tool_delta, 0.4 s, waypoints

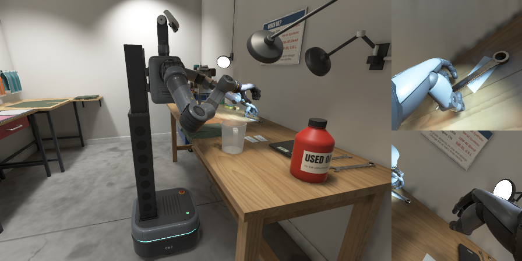R 328 167 1104, 52 82 23, 76 -57 32, 20, tips 17 29 124, 25 65 125, 6 65 124, -14 66 121. L 454 376 1528, 0 100 0, -93 0 -37, 22, tips 17 -20 107, 26 -73 109, 6 -44 75, -13 -41 67. Base. Camera 389, 0 31 95, 100 0 0

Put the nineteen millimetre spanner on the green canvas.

R500500500 L500499516500500500501t500500500i500500500m500500500r500500500 B500500500
